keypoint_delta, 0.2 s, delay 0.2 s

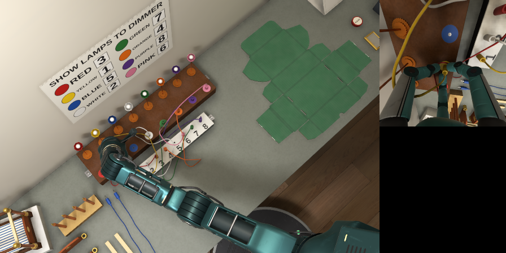R -263 1359 305, -9 100 4, 28 6 -96, 16, tips 0 -15 151, 16 9 152, -13 8 152. Base. Camera 2211, 0 96 30, 100 0 0

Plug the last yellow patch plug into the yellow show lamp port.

R501491499497499508502500492t500492502i500501501m498501501
